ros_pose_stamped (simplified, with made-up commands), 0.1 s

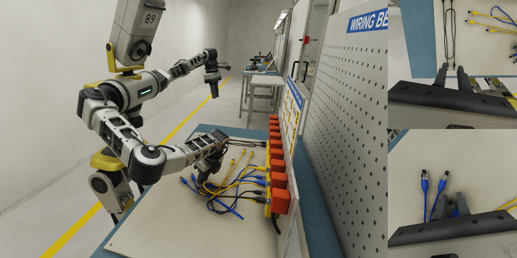R 374 -61 15, -29 15 -94, 46 89 0, 22. L 331 340 261, 19 -4 -98, -21 -98 0, 24. Base. Camera 553 -764 530, -27 88 -38, 95 30 0
right_pose: {position: {x: 0.3736, y: -0.0611, z: 0.0151}, orientation: {x: -0.235, y: -0.957, z: -0.040, w: 0.163}}
right_gripper: {position: 0.0225}
left_pose: {position: {x: 0.3309, y: 0.3397, z: 0.2613}, orientation: {x: 0.989, y: -0.107, z: 0.096, w: 0.011}}
left_gripper: {position: 0.0243}
base: {forward: 0.0000, left: 0.0000, turn_left: 0.000}

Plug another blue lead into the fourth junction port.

right_pose: {position: {x: 0.3763, y: -0.0630, z: 0.0152}, orientation: {x: -0.334, y: -0.929, z: -0.057, w: 0.152}}
left_pose: {position: {x: 0.3309, y: 0.3396, z: 0.2614}, orientation: {x: 0.989, y: -0.107, z: 0.096, w: 0.011}}
